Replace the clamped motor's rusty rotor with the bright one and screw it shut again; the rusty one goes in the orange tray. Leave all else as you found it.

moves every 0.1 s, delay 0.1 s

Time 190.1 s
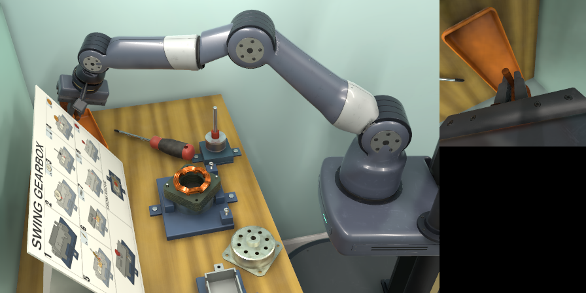C540 R403680495454587519415463463009e514616478

hold
hold
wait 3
R502497500
hold
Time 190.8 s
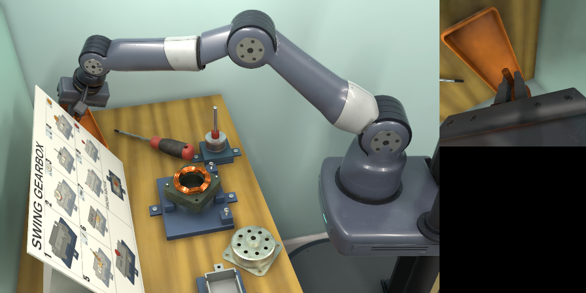C540 R404680495454587519415463462009e514616478

hold
hold
R502505501501501500500
R504513501
R504519501501501501500
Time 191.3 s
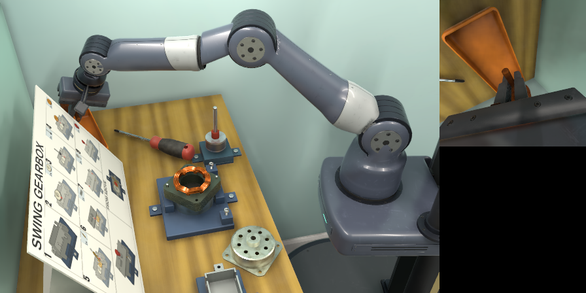C540 R404681495454587519415463463009e515616477

R503519501
R502515501
R501510501
R501505501
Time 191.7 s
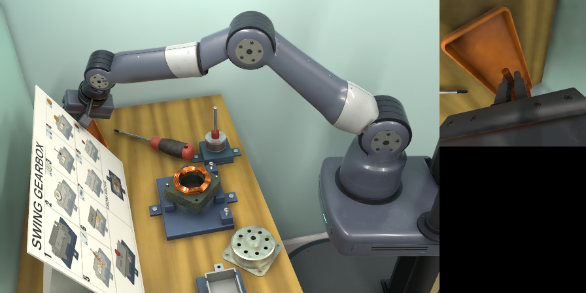C540 R405690495454586520415463463009e514617478

R501504500
R501502500
hold
hold
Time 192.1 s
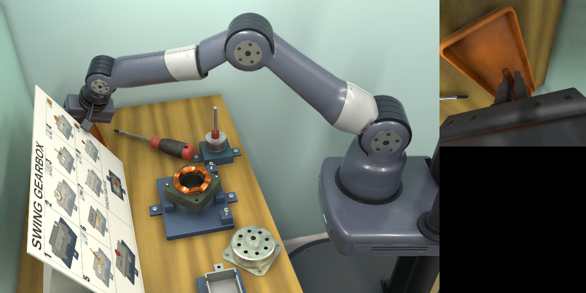C540 R405692495454586520415463463009e513618478

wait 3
R501499500
R501501500
R501502500
R501502500
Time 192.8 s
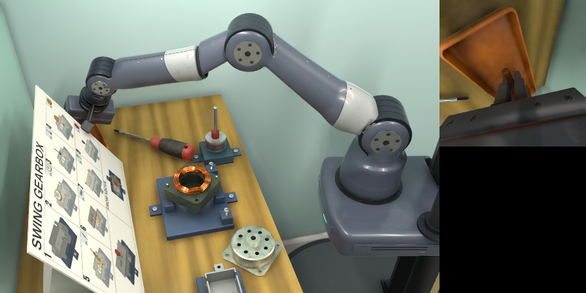C540 R405693495454586520415463463009e513618478

R501501501
R501498500
hold
hold
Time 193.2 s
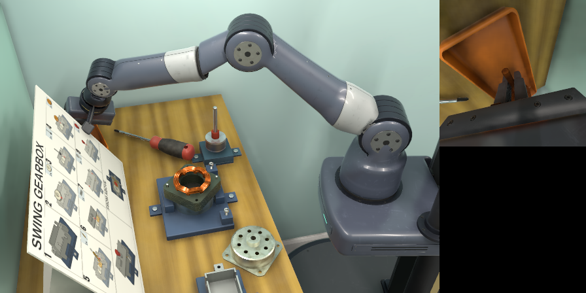C540 R405693495453586520415463463009e513618477

hold
hold
hold
R501499501500500500510
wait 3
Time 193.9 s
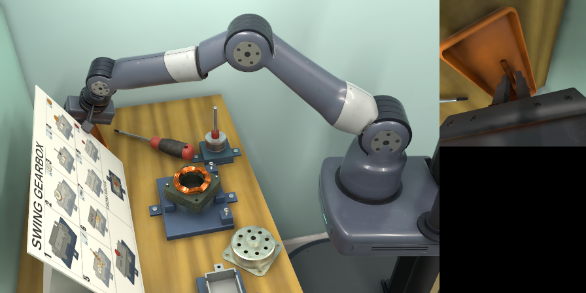C540 R405693495454586520415463463019e513618478

R501498500
R504490501
R509480503499501500515
R515471503498503500500
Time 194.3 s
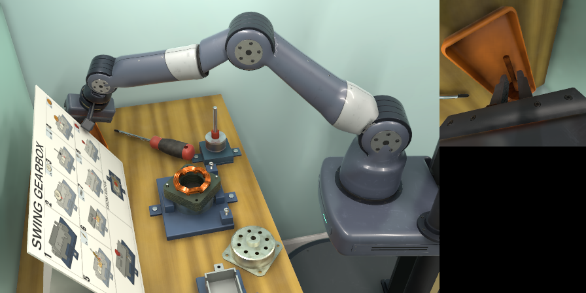C540 R406691496454586520415463463019e514617478

R519465503497505500500
R522467500495509500500
R523474498492513500500
R524478495491515500500
